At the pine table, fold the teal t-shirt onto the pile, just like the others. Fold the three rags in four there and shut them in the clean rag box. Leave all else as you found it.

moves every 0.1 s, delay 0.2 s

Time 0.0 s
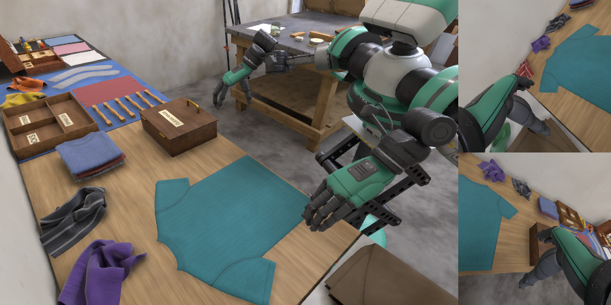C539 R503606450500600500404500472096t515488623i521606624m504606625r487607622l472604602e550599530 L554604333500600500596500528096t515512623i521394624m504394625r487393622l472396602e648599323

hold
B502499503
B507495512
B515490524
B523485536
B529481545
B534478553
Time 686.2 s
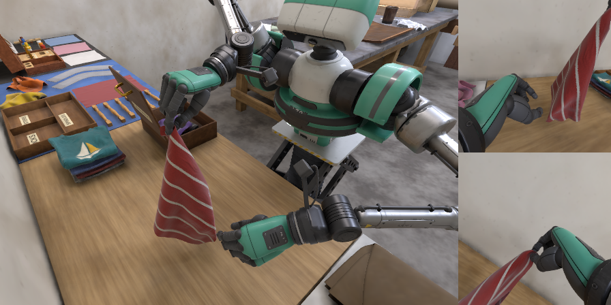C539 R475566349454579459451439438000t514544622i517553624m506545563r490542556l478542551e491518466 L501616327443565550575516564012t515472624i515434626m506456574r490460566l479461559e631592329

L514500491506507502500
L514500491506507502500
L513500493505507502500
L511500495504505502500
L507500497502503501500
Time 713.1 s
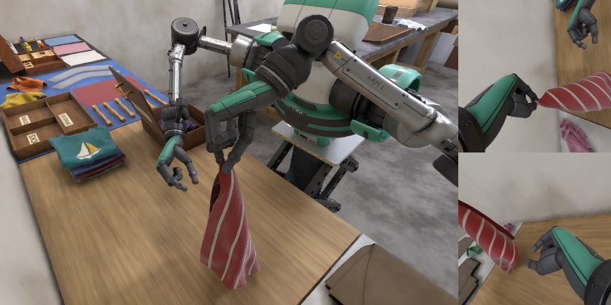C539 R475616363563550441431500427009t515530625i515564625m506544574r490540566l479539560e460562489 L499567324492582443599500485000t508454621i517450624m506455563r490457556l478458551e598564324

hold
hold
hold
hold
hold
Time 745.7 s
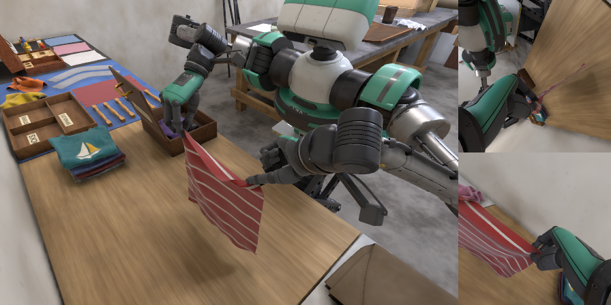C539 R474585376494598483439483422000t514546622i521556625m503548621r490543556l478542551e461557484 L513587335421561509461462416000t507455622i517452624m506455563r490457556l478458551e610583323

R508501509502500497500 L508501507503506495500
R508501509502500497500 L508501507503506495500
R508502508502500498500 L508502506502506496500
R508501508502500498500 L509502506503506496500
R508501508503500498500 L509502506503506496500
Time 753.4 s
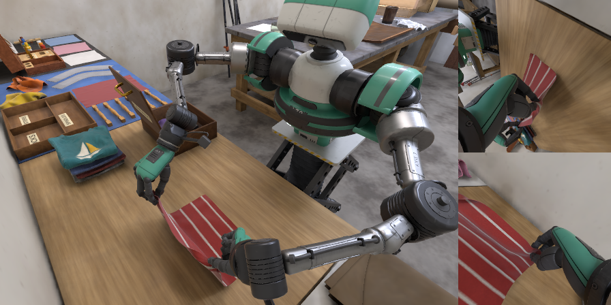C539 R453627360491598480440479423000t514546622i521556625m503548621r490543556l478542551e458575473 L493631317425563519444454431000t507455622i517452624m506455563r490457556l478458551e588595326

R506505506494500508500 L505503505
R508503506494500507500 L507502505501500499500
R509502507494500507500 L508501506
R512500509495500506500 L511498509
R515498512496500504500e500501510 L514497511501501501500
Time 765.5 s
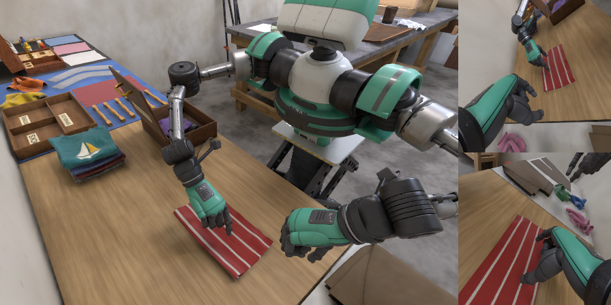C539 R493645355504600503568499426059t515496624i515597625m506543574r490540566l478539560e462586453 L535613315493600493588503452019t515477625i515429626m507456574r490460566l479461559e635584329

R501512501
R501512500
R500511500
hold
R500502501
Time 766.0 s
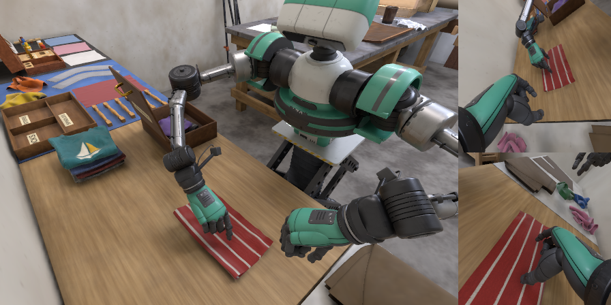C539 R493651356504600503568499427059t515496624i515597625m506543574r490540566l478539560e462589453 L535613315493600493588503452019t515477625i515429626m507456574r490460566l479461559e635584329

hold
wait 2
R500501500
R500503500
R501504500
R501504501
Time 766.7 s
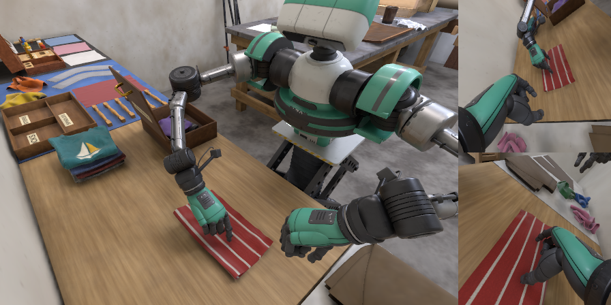C539 R493653356504600503568499427059t515496624i515597625m506543574r490540566l478539560e463590453 L535613315493600493588503452019t515477625i515429626m507456574r490460566l479461559e635584329

R500504501
R500505500
R500505500
R500506501
hold
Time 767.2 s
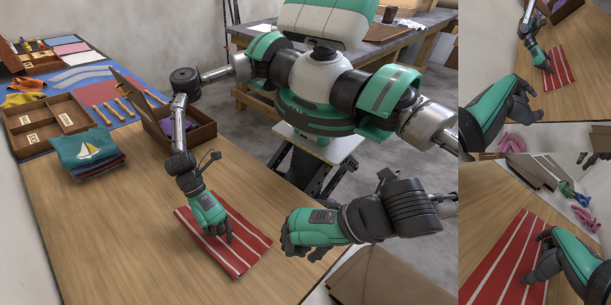C539 R493654356504600503568499427060t515495624i515597625m506543574r490540566l478539560e463591453 L535613315493600493588503452019t515477625i515429626m507456574r490460566l479461559e635584329

R500505501501499500500i500501501
hold
Rt499501501i500501500 L500500500
hold
hold
Rt499504501i500499501
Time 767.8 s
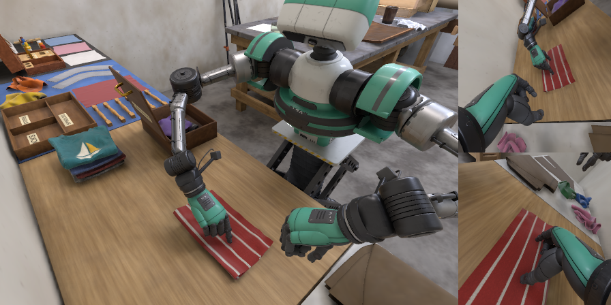C539 R493654356505600502569499427060t516496624i515597626m506543574r490540566l478539560e463591453 L535613315493600493588503452019t515477625i515429626m507456574r490460566l479461559e635584329

Rt500509501i501493502m500500497r500500498l501500498
R499505501501501501500t500515501i501488502r500500497
Rt500521501i501481502m500500497r500500497l501500497
R500505501t501523500i501476501m500500497r500500497
R500505502502500500500i501480500m500500497r500500497l501500497
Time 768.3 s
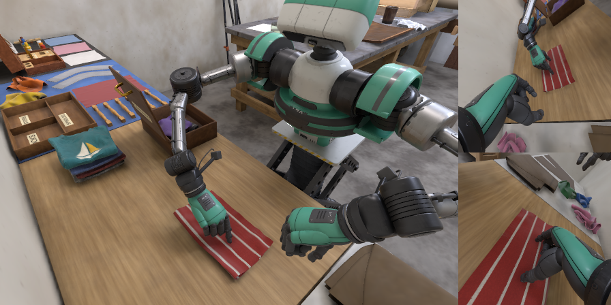C539 R493654356504600503568499427053t515501626i515596627m506543572r490540564l479539558e463591452 L535613315493600493588503452019t515477625i515429626m507456574r490460566l479461559e635584329

R499506502t500508499i501486499m500500497r500500497
Rt500508497i501486496m501500497r500500497l500500498
Rt500504498i501491497l500500498
R499505502t500496499i500500499m500500501r499500500l501500500
R499503502t499483501i499514501m500500505r500500503l500500502
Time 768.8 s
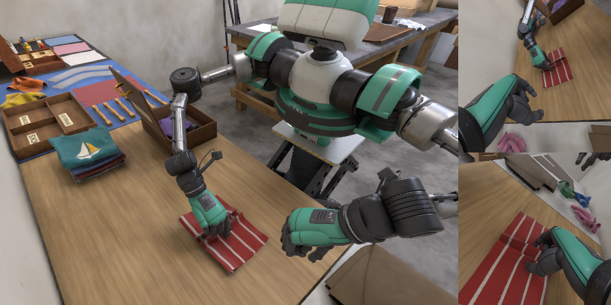C539 R493654355504600503568499427020t516524625i516575626m506543568r490540560l479539554e463591452 L535613315493600493588503452019t515477625i515429626m507456574r490460566l479461559e635584329

Rt499477501i499520501m500500506r500499504l500500505
Rt499480500i499521500m500500505
Ri499517499r500500502l500500503
Rt500496500i499512499r500500502l500500502
hold
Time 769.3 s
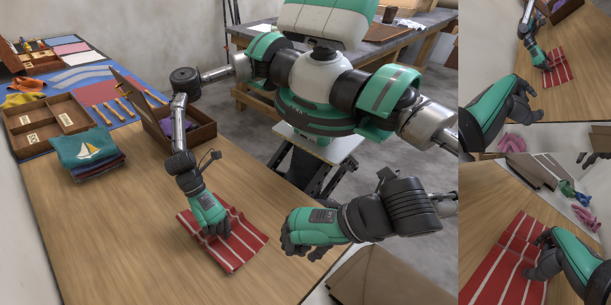C539 R493654356504600504568500427045t515505625i515587626m507543573r490539563l479539558e463591453 L535613315493600493588503452019t515477625i515429626m507456574r490460566l479461559e635584329

R500503500t500503500i500498500r500501502
R500504500t501513500i501485501m500500499r500501500l500500499
Rt501531498i502466499m500500497r500501498l500500497
R500505501t503546491i504451492r500500497l501500497
Rt502534491i503462491m500500497r500500497l501501497
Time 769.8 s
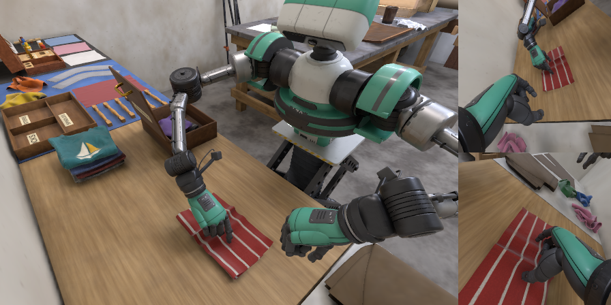C539 R493654356504600504568500427050t515504625i515595625m507543574r490540565l479539559e463591452 L535613315493600493588503452019t515477625i515429626m507456574r490460566l479461559e635584329

R499504502501500501500t501520493i502479493m500500497r500500497
R500502501t500506499i501495499m500500497r500500497l500500498
R500503501t499501501i500500501m500500497r500500497l500500498
R500504501t500499502i500501502m500500497l500500498
Rt499497502i499502502m500500497r500501497l500501498
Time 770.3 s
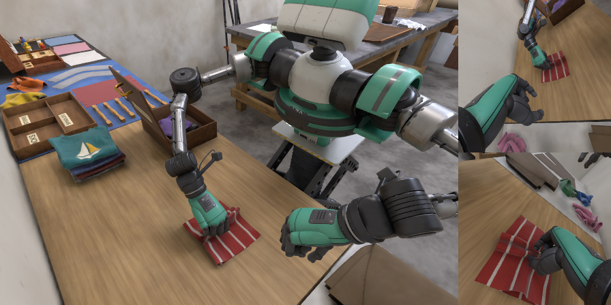C539 R493655356503600504568501427000t516537621i516558622m507543569r490540561l479540555e463591452 L535613315493600493588503452019t515477625i515429626m507456574r490460566l479461559e635584329

R499505501i499503501r500501499
Rt499492502i499508502m500500501r500500501l500500501
Rt499481502i499518502m500500502r500498503l501499504
Rt499474502i499524502m500500507r499500505l500499503
R500505501t499475501i499524502m499501505r499500504
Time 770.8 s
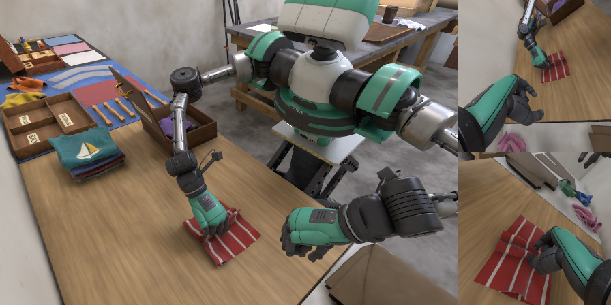C539 R493655356503600504568501427001t516536622i516560623m507543565r491541558l479541553e463591452 L535613315493600493588503452019t515477625i515429626m507456574r490460566l479461559e635584329

Rt499480500i499521501m499500506r500500503l500500502
R500505501t500487499i500518500r500500502
Rt500498500i500516499r500500502l500500502
Rt500504500r500500502l500500502
hold
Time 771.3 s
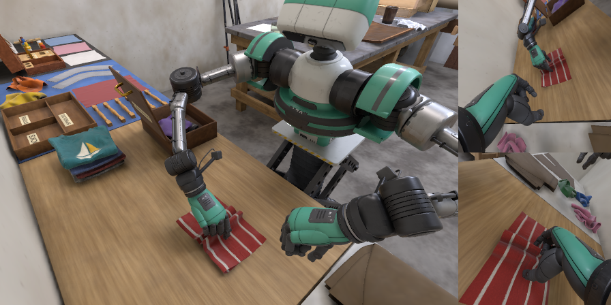C539 R493654356504600503568500427044t515505624i515584625m506543573r490540564l479540557e463591453 L535613316493600493588503452019t515477625i515429626m507456574r490460566l479461559e635584329

Rt500509500i500490501
Rt501519499i501476500m501500497r500501498l501500498
Rt502529496i503464496r500500497
Rt503536491i505458490m500500497r500500497l501500497
Rt502525492i503472491m500500497r500500498
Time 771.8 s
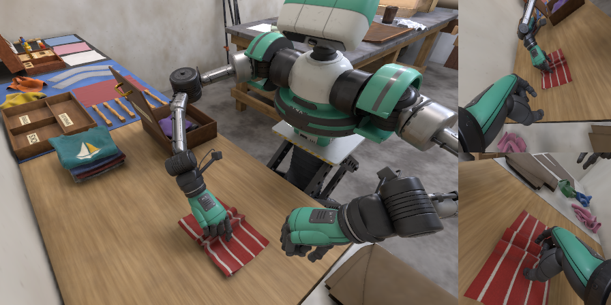C539 R493654356504600503568500427036t515513624i515586625m506543573r490540565l479540559e463591452 L535613315493600493588503452019t515477625i515429626m507456574r490460566l479461559e635584329

Rt500506498i500494498m500500499l500500499
Rt499488504i498512504m500500502r500500502l500500502
Rt499478505i498523505m500501503r500501503l500499503
Rt499475504i498524504m500500502r500501503
Rt499478502i498522502m500500502r500500502l500500502
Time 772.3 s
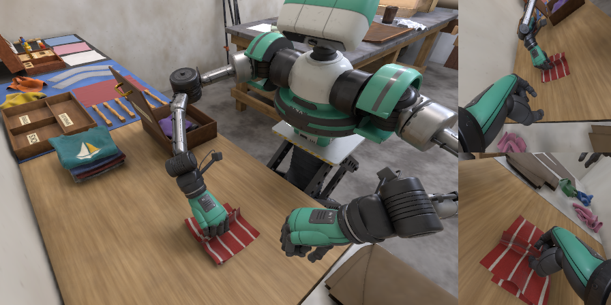C539 R493655356503600504568501427000t516536620i517558621m507543570r490540563l479540556e463591452 L535613315493600493588503452019t515477625i515429626m507456574r490460566l479461559e635584329

Rt499485500i499517501m500500502
Ri499515500
Rt500502500
R501504500t501506500i500508500
Rt501512499i501491500m500500499r500500499l500500499
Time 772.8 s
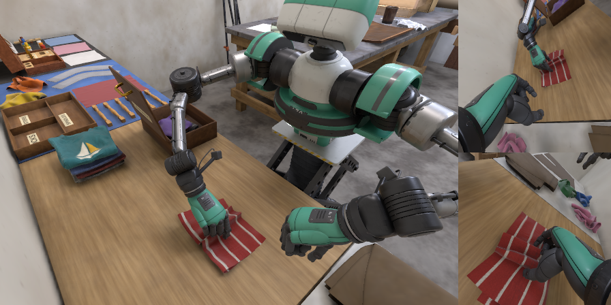C539 R493654356504600503568500427041t515507624i515582625m506544574r490540566l479539560e463591453 L535613316493600493588503452019t515477625i515429626m507456574r490460566l479461559e635584329

Rt502526496i503472497m500500497r500500497l500500497
Rt503538490i505458490
R499505502t502532490i504463489m500500497r500500497l501501497
Rt501515496i502484495m500500497r500500497
R500502501t500505500i501495500m500500497l501501498
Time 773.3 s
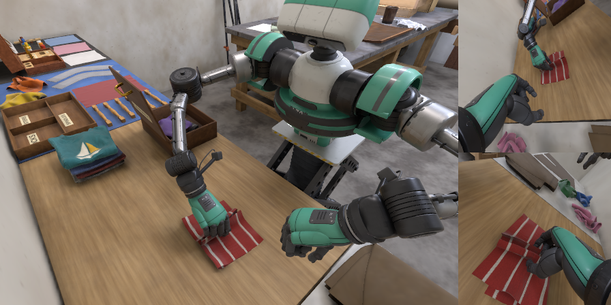C539 R493655356503600504568500427003t517534621i518560622m506544571r490540564l478539557e463591452 L535613315493600493588503453019t515477625i515429626m507456574r490460566l479461559e635584329

Rt500500501i500500501m500500497r500500497l500500498
R500504501t499498502i499501502m500500497l500500498
R500505501t499497502i499502502m500500497r500500497l500500498
Rt499496502i499503502m500500497r499501498l500501498
Rm500501499r499501499l500501499
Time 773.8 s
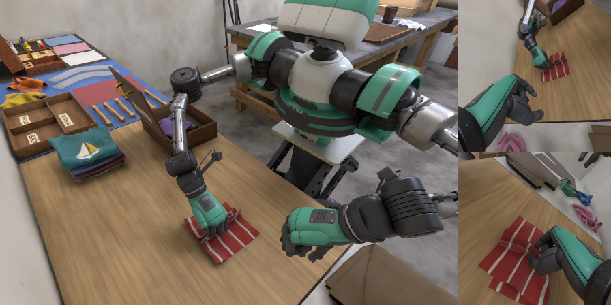C539 R493655356503600504568501427000t516537621i517556622m507544567r491540560l479540554e463591452 L535613315493600493588503452019t515477625i515429626m507456574r490460566l479461559e635584329

R499505501t499492502i498508502m500500502r500500501l500500501
Rt499485502i498516502m500498504r500500506
Rt499481502i498520502m500500505r500500505l500499504
R500505501t499482502i499520502m500500504r500500503l500499503
R500505501t499484501i499518502r500500502
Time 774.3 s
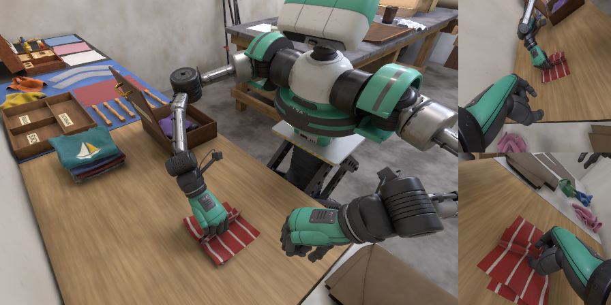C539 R493655356503600504568501427004t516533623i516560623m507543567r490540560l478541553e463591452 L535613315493600493588503452019t515477625i515429626m507456574r490460566l479461559e635584329

R500505501t500488500i500516501m499500505r500500502l500500502
R500505501t500492500i500514501r500500502
Rt500497500i500512501r500500502l500500502
R501504500t500503500i500510501
Rt500508500i500498500l501499502
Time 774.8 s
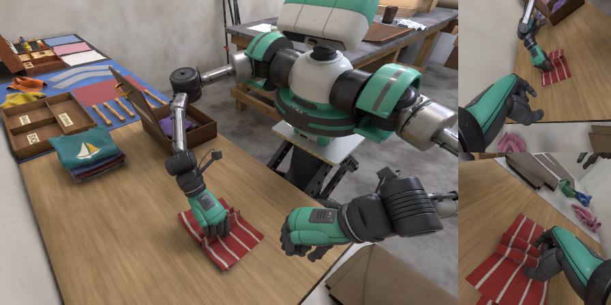C539 R493654356503600503568500427035t515511624i515578625m506543574r490540565l478540557e463591453 L535613315493600493588503452019t515477625i515429626m507456574r490460566l479461559e635584329

Rt501516499i501486499m500500497r500500498l501500499
Rt502525496i502474496r500500497l501500497
Rt502526493i503471493m501500497r500500497
Rt501516496i502482495m501500498r500500498
Rt500501500i500499500m500500499l501500500
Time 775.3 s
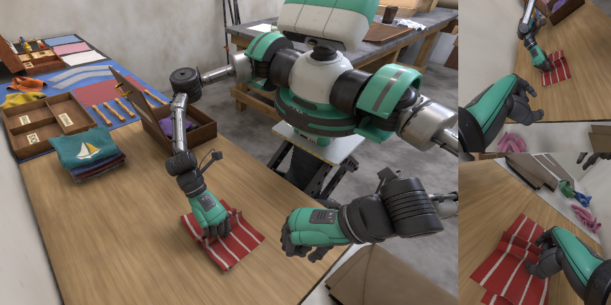C539 R493654355504600503568500427015t516526623i516569624m506544572r490540564l479540557e463591452 L535613315493600493588503453019t515477625i515429626m507456574r490460566l479461559e635584329

Rt499489503i499511503m500500502r500500502l500500502
Rt498482504i498518504l500500503
Rt499481503i498519503m500500502r500500502l500500502
Rt499484502i498517502m500500502r500500502l500500502
Rt499488501i498514502
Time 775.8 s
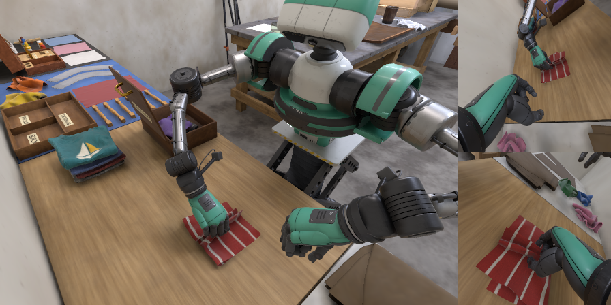C539 R493655356503600504568501427008t516530623i517563623m507544572r490540564l479539558e463591452 L535613315493600493588503452019t515477625i515429626m507456574r490460566l479461559e635584329

Ri498512502
Rt500501500i499503501
Rt501512499i501496500r500500499
Rt501522496i502485497m500500497r500500497l500500498
Rt502530492i503475493
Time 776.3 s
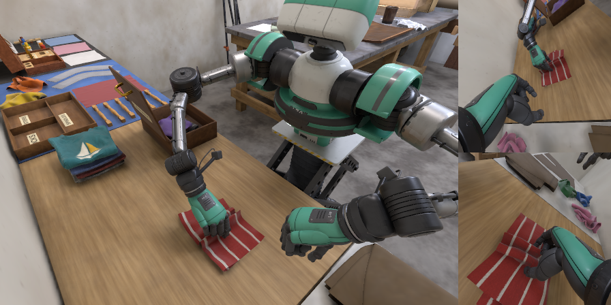C539 R493654356503600503568500427032t515513625i514576626m507544574r490540566l479539560e463591452 L535613315493600493588503452019t515477625i515429626m507456574r490460566l479461559e635584329

Rt503530490i504470490m500500497r500500497l501500497
Rt502518495i503483495m500500497r500500497
R500501501t500506499i501494499m500500497r500500497l501501498
R500503501t500503500i500497500m500500497r500500497l500500498
R500504501t499500501i499499501m500500497r500500497l500500498
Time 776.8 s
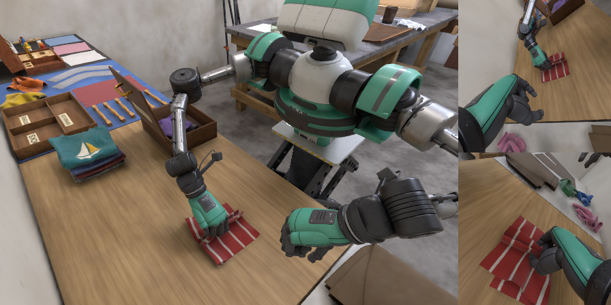C539 R493655356503600504568501427000t516540620i517557621m507544570r490540562l479539557e463591452 L535613315493600493588503452019t515477625i515429626m507456574r490460566l479461559e635584329

Rt499498501i499501501m500500497l500500498
Rt500498501i500502501r500500498
Rt500496502i500504502m500500501r500500501l500500501
Rt499491502i499508502m499501504r500500504l500500503
Rt499487503i498511503m500500504r500499504l500499503
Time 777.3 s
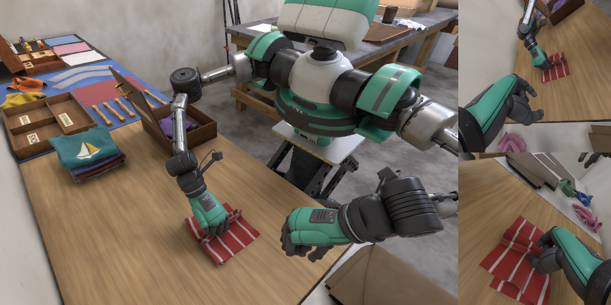C539 R493655356503600504568501427000t516539622i517557623m507544565r491540558l479540553e463591452 L535613315493600493588503452019t515477625i515429626m507456574r490460566l479461559e635584329

Rt499487502i498511502r499501505l500500502
Rt499487502i498512502m500500502r499501504l500500502
Rt499489501i498511502m500500502
R499505501t499490501i499511502m500500502l500500502
Rt499497501i499505502m500500504
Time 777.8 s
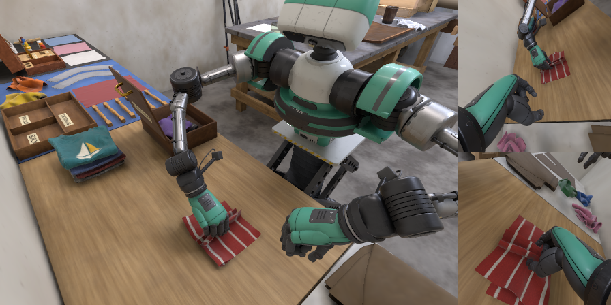C539 R493654356503600504568501427011t515528624i515564624m507544570r490540565l478540558e463591452 L535613315493600493588503452019t515477625i515429626m507456574r490460566l479461559e635584329

R500504500t500508499i500498500m499500502
Rt502521495i502486496m500500499r500500497l501500498
Rt503530490i504476491m500500497
Rt503527489i504476489m500500497r500500497l501501497
R500502501t502521491i503481491m500500497r500500497
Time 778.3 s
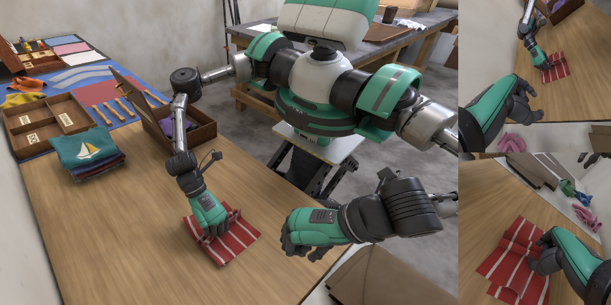C539 R493655356503600504568501427000t516537622i517557622m506544572r490540564l478540558e463591452 L535613315493600493588503452019t515477625i515429626m507456574r490460566l479461559e635584329

R500503501t501519492i502483492m500500497l501500498
Rt500516494i500485494m500500497r500500497l500500498
R501504501t500513496i499488496m500500497l500500498
Rt500509497i499491497m500500497r500501497l500500498
Rt500508498i500492498m500500497r500501497l500501498
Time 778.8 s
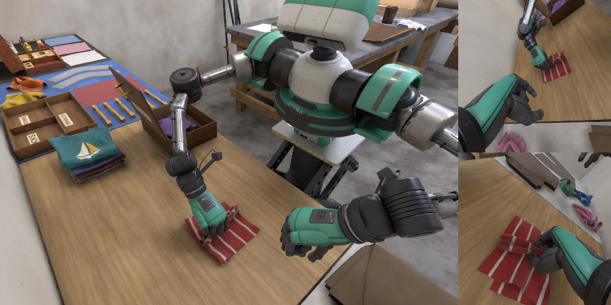C539 R493655356503600504568501427000t517539621i518556623m506544567r490540560l479540554e463591452 L535613315493600493588503452019t515477625i515429626m507456574r490460566l479461559e635584329

Rt500507498i500494498l500501498
Rt501510497i501491497m500501498r500501499
Rt502520492i503482492m500501499r500502499
Rt503526488i505476488
R499504501t505535480i505467479
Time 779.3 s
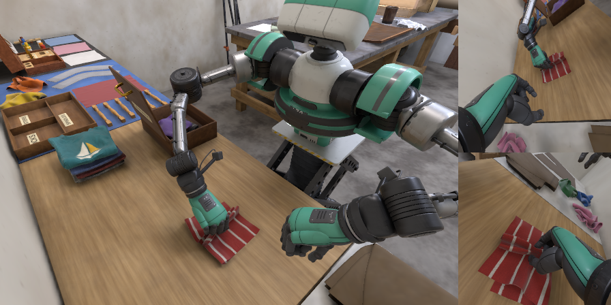C539 R493655356503600504568501427000t516539622i517555623m507544563r490541557l478541551e463591452 L535613315493600493588503452019t515477625i515429626m507456574r490460566l479461559e635584329

R500504501t504536478i502466478
Rt506537478i506466478
Ri507465477
Rt506537478
hold
Rt507537478i508464477
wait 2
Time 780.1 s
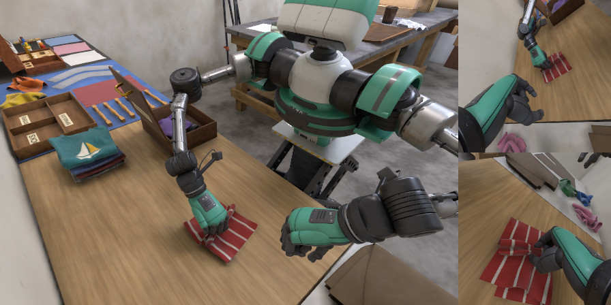C539 R493655356503600504568501427000t514540622i517555623m507545563r490543556l478541551e463591452 L535613315493600493588503452019t515477625i515429626m507456574r490460566l479461559e635584329

Rt507537477
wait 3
R499503500
R499502500
hold
Rt506534481i507467480
R500504500t504519492i504481491m500499504r500500503l500500502
Rt502499500i500499500m500499509r500497505l501497505
Rt501492502i499506502m500500507r500498505l500498504
Rt501491502i499507502m500500503l500499503
R500505501t502491502i499509502m500500502r500500502
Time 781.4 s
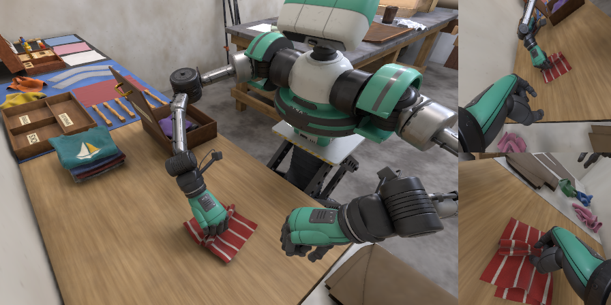C539 R493655356503600504568501427000t514539622i516556623m507543567r490542559l478540554e463591452 L535613315493600493588503452019t515477625i515429626m507456574r490460566l479461559e635584329

R500504501t501489502i498512502r500500502l501500502
Rt501489502i498512502m500500502r500500502
R500503501t500490502i498512502m499500502r500500502l501500502
R500502501r500500502l500500502
Rt500492501i499511502m500500501r500500502
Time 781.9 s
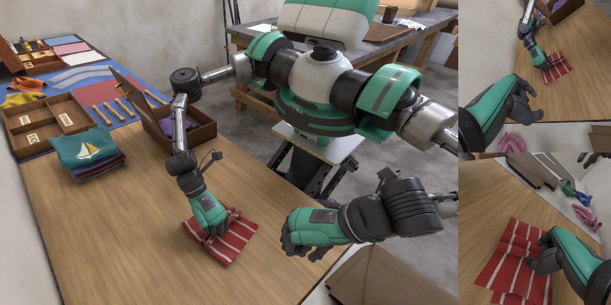C539 R493654356503600504568501427008t516530624i515562625m507544573r490541564l479539557e463591452 L535613315493600493588503452019t515477625i515429626m507456574r490460566l479461559e635584329

Rt500494500i499510501
R500502501t500494500i499512501
R500501500t500496499
Rt500502499
R500502500t500505499i500505500
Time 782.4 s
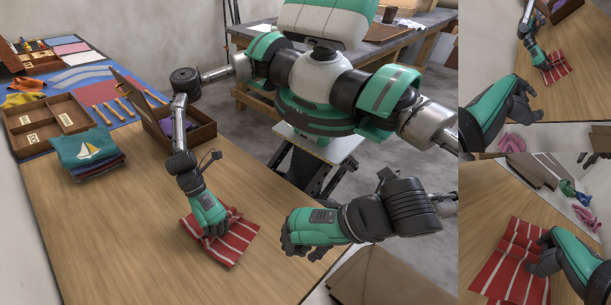C539 R493654356503600504568501427022t515520625i515570626m506544574r490541566l478539559e463591452 L535613315493600493588503452019t515477625i515429626m507456574r490460566l479461559e635584329

Rt500502500i500506500
R500501500i500505499
Rt499497500i500506499
hold
Rt500496500i501505500
